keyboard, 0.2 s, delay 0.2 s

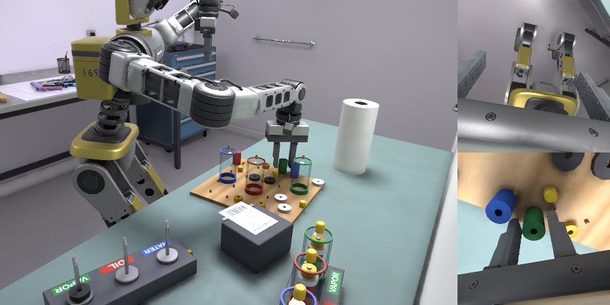R 176 436 960, 0 100 0, -100 0 -9, 32. L -61 188 1259, 0 100 0, 0 0 -100, 110. Base. Camera 476, 2 39 92, 100 -5 0

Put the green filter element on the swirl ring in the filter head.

R> a1 r7 x17
